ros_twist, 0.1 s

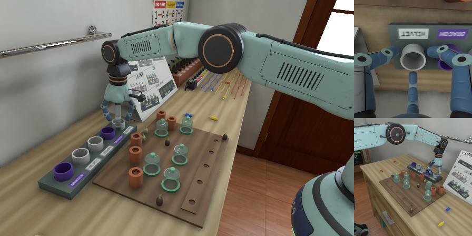R 686 -129 56, 2 -1 -100, 46 89 1, 57, tips 0 -36 146, 31 18 146, -31 18 146. Base. Camera 279 454 481, 26 -83 -49, -93 -35 11

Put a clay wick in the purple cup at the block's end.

twist: {linear: {x: -0.014, y: 0.004, z: 0.116}, angular: {x: 0.00, y: 0.00, z: 0.00}}
gripper: {position: 0.057}
thumb: {thumb_x: 0.000, thumb_y: 0.000, thumb_z: 0.000}
index: {index_x: 0.000, index_y: 0.000, index_z: 0.000}
middle: {middle_x: 0.000, middle_y: 0.000, middle_z: 0.000}
cmd_vel: {linear: {x: 0.000, y: 0.000}, angular: {z: 0.00}}
